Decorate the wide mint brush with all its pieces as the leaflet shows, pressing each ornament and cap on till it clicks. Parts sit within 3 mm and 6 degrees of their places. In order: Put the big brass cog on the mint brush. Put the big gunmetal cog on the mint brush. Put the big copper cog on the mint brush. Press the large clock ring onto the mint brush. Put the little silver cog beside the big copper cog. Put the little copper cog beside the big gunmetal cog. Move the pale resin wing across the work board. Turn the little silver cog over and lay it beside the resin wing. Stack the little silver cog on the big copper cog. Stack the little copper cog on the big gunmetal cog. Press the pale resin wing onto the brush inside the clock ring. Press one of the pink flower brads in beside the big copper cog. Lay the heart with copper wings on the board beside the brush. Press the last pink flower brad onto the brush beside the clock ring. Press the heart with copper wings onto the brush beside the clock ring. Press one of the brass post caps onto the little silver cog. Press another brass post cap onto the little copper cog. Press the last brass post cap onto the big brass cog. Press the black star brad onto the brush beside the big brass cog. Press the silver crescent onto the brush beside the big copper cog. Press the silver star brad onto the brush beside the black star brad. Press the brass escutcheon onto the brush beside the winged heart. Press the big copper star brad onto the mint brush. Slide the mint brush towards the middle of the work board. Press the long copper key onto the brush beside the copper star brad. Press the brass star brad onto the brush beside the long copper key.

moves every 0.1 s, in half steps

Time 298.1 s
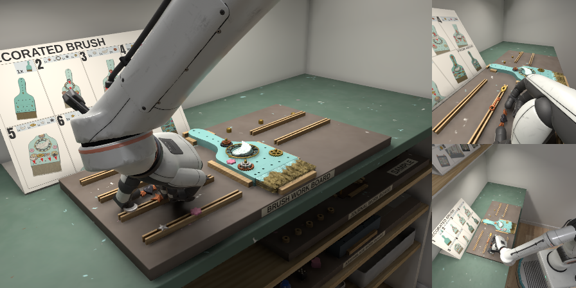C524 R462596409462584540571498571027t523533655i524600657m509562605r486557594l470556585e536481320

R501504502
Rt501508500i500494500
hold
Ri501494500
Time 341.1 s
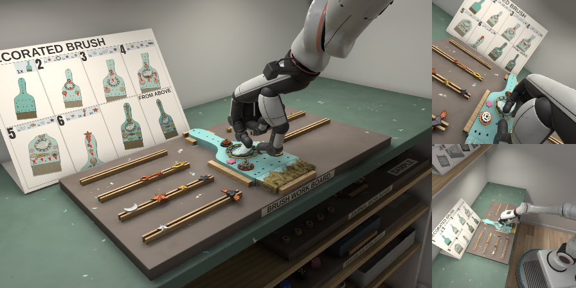C524 R513588430494600501437495577006t524547655i525586657m509562605r486557593l470556584e559477317

R489500476499464503500
R489498476498462504500
R489498476498462504500
R489500476498462504500
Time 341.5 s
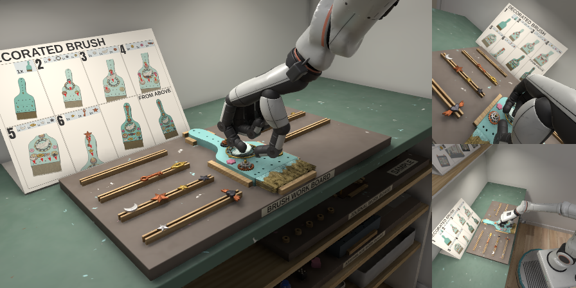C524 R511587425493600500418494557006t524547655i525586657m509562605r486557594l470556584e559477320

R489500476497464502500
R487500477497462502500
R486500476497462502500
R488500475498462504500
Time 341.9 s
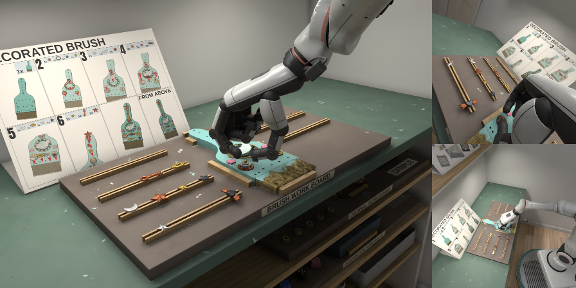C524 R508587420493600498405494532006t524547655i525586657m509562605r486557594l470556584e559478325

R488498475498462504500
R489500476497462502500
R487502477497462502500
R486502476498462501500
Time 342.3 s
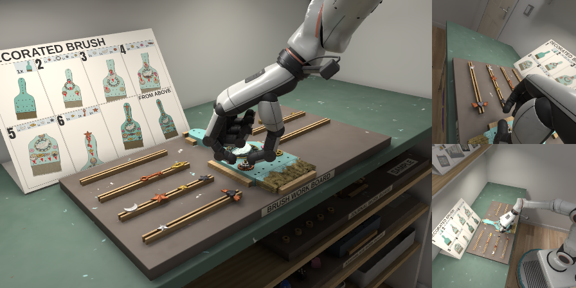C524 R505588415492600496400492503006t524547655i525586657m509562605r486557594l470556584e558479330

R488500475498462501500
R489500476497462502500
R489502476497462502500
R486502476498462501500
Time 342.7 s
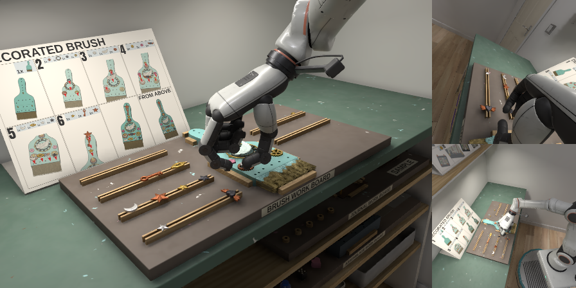C524 R503588410492600494403491476006t524547655i525586657m509562605r486557594l470556584e556481336

R486502476497462499500
R488502475496462501500
R488502475497462502500
R490502478498464501500
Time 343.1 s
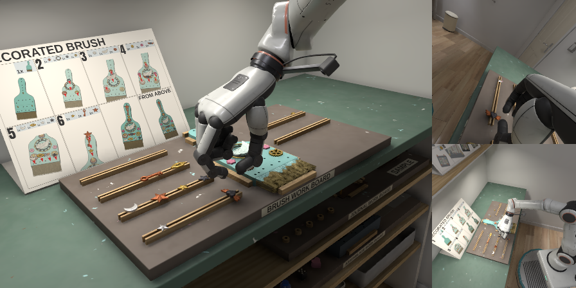C524 R500588405493599492414490449006t524547655i525586657m509562605r486557594l470556584e553483341

R490504482497464499500
R493504486497466499500
R495506489498474501500
R497504492498486501500
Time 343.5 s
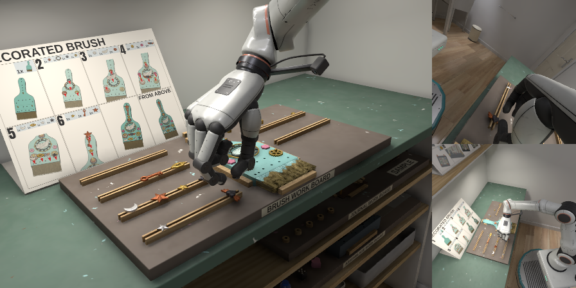C524 R499589403494599491427489432006t524547655i525586657m509562605r486557594l470556584e550486345

R501502497497494499500
hold
hold
R499498498
R501502497
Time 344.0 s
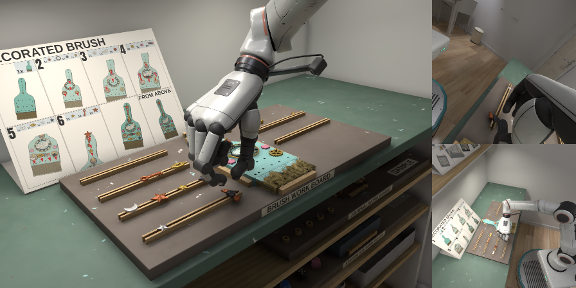C524 R499590402495599490428489431006t524547655i525586657m509562605r486557594l470556584e549487346

R503508493500498500500
R504516492
R504518492502496499500
R505516494
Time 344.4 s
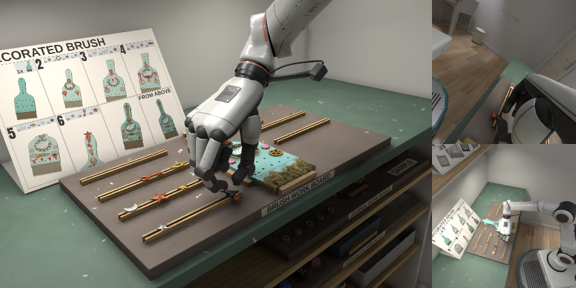C524 R499593401495599490430489430006t524547655i525586657m509562605r486557594l470556584e549487347

R502512496
R501508497
R502504499
hold
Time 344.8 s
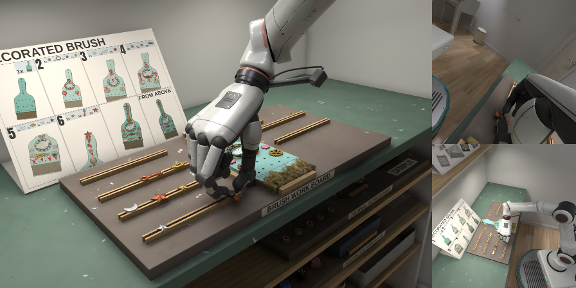C524 R499595401496599490430490429006t524547655i525586657m509562605r486557594l470556584e549487347

hold
hold
R502500499500506500500
R502500499500512500500
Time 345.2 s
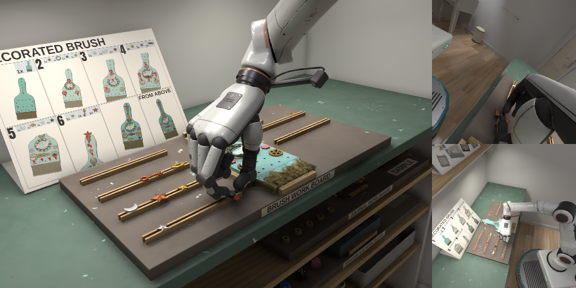C524 R500595401495599490428490431006t524547655i525586657m509562605r486557594l470556584e549487347

R502498499501510502500
hold
hold
hold
Rt501505500i501495500
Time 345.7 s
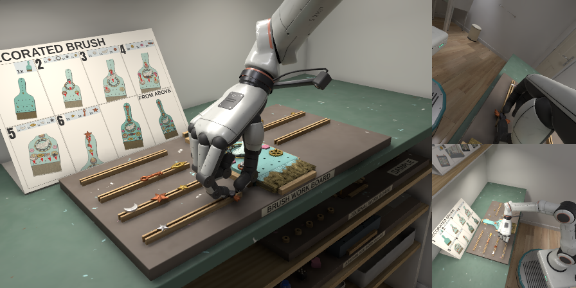C524 R500595401494599491426490434006t524547655i525586657m509562605r486557594l470556584e550486346

hold
Rt500505500i501494500
Rt500499499i500499499
Rt500502498i500496498m500500498r500500499l500500499
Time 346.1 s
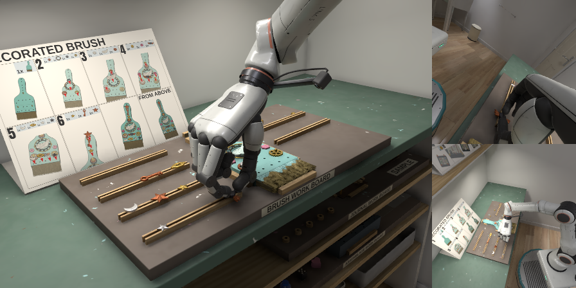C524 R500595401494599491426490434000t525551655i526582658m509562605r486557594l470556584e550486346

Rm500500496r500500497l500500497
Rt500504498i500495498m500500496r500500496
Rt500505498i501495498m500500496r500500496l500501496
Rt500506498m500500496r500501496
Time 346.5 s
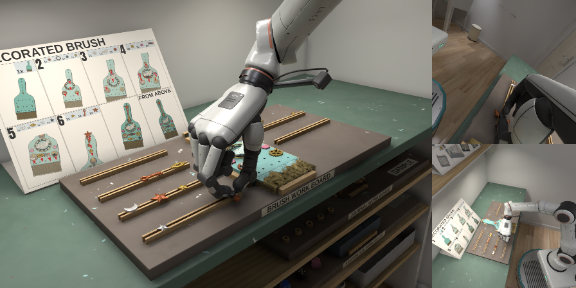C524 R500595401494599491426490434001t524550655i526582657m509562600r486557589l470556580e550486346

Rt501507497i501494497m500500496l500501497
Ri501493497m500500496r499501497l500501497
Rt500504498i500496498m500500499r500500499l500500499
Rt499500500i501500500m500500502r500499502l500499502
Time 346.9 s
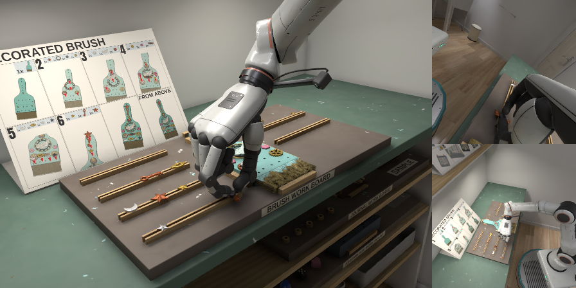C524 R500595401494599491426490434000t524550655i526582657m509562597r486558586l469557578e550486346

Rt500499500i500501500m500500503l500499502
Rt500498500i500502500
hold
Rt500499500i499502500m500500503r500500502l501500502
R501500497500502500500r500500503
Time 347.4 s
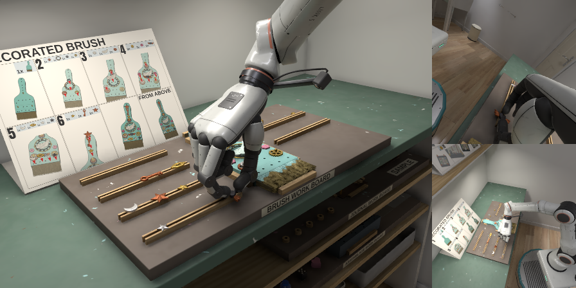C524 R500595401494599491426490434003t524548655i525584657m509562601r486557590l469556581e550486346

R501500497500506500500m499500503l501499503
R502500499500506500500m499500503r500500503l500500502
Ri500500499l500500502
Rm500500503
R501500497t500503500i500496500r500500501l501500501
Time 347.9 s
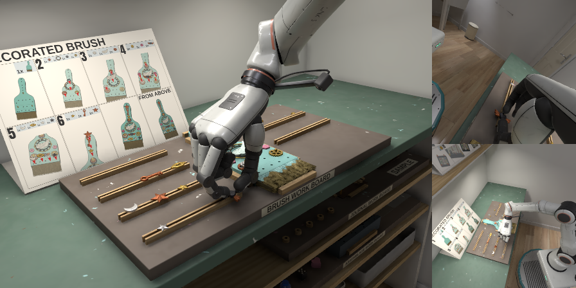C524 R500595401494599491424489436004t524548655i525585657m509561605r486557593l469556584e550486346

Rt500505500i501495500
Ri501495500
Rt500501499i500498498
Rt501503498i501496497m500500498r500500498l500500499
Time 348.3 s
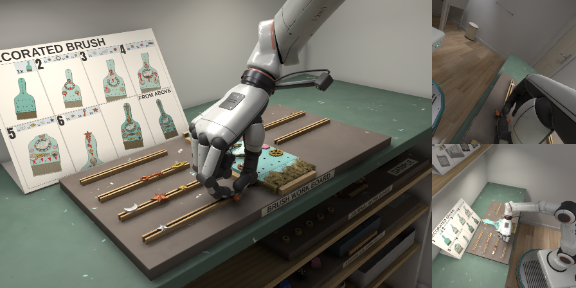C524 R500595401494599491424489436001t524550655i525583657m509562605r486557594l470556584e550486345

Ri501495498m500500496r499501496l500500497
Rm500500496r500500496l500500496
Rt500504498m500500495r500500496
Rt500505498i500495498m500500495r500500496l501501497
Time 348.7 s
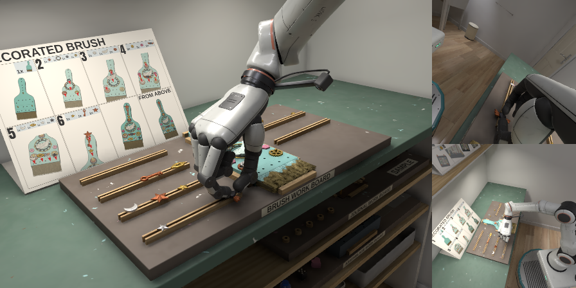C524 R500595401494599491424489436000t525550655i526582657m509562600r486557589l470556580e550486345

R502500499t500506497r500500496l501501497
R502498499i501494497m500500496r500501496l501501497
R502496499t500507497m500501497l500501497
R500494500t501508497i502493497m500501496r499501497
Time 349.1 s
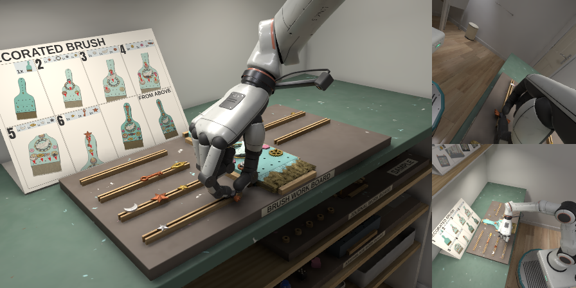C524 R500595401494599491424489436000t525550654i526582657m509562595r486558584l470558576e551486345

R500492500t501506498i501494498m500501496r499501497l500501497
Ri501494497m500501496r499501497
Rm500501497l500501498
Rm500501498r500502498l500501498
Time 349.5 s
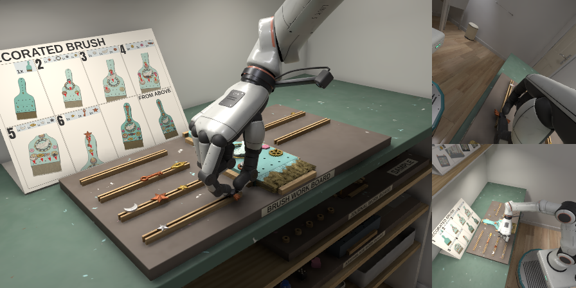C524 R500594401494599491424489436001t525551655i526582657m509564590r486559581l469559574e551486345

hold
hold
hold
hold
R501498497r500501499
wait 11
R502492499
R502486499500502500500
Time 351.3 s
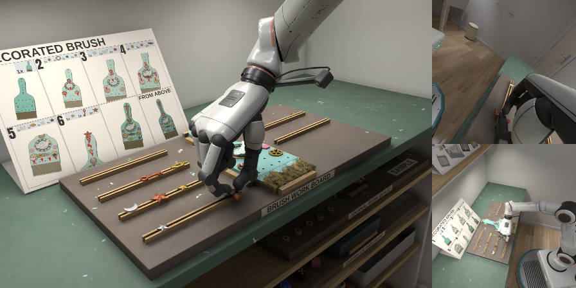C524 R500594401494599491424489436001t525551655i526582657m509564590r486561580l469559572e551485345

R502484503500512500500
R505486507500522500500
R508488512500526500500
R510488515500528500500t500507497i501493496
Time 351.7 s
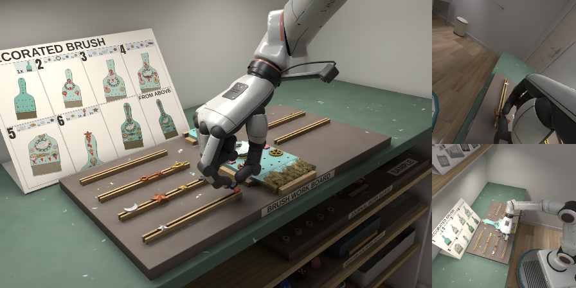C524 R501591403493599491416490447001t525551655i526582657m509564590r486561580l469559572e553484342

R514490517500528500500t500508496i501492495
R514490517501526502500t501509496i502491495
R514492520501526502500t501510495i502490494
R512492521502526499500t501512494i502488494
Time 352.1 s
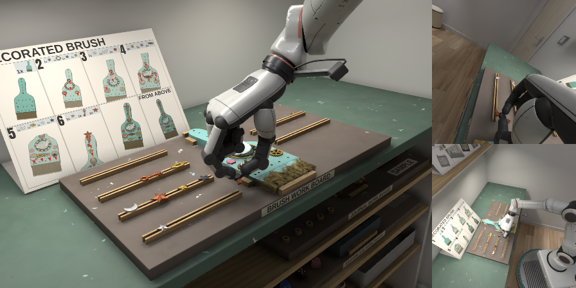C524 R503589407491599492407489465001t525551655i526582657m509564590r486561580l469559572e555482339

R514494520502526499500
R512494518503526501500
R512494518503526501500
R514494520501528502500
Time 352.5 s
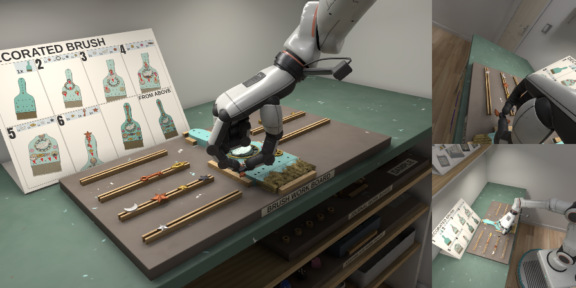C524 R506588412490599494402489485001t525551655i525582657m509564590r486561580l469559572e557481335

R514496520500528500500
R512496518502526499500
R511496519503526501500
R514496520503526501500
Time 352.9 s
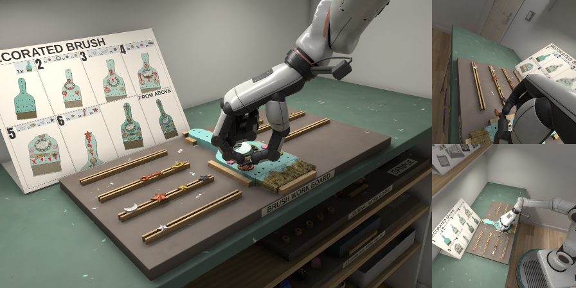C524 R509588417489599496401489505001t525551655i525582657m509564589r486561580l469559572e559480332

R514496520502526499500
R511496519502526499500
R512498518502526499500
R514498520503528501500
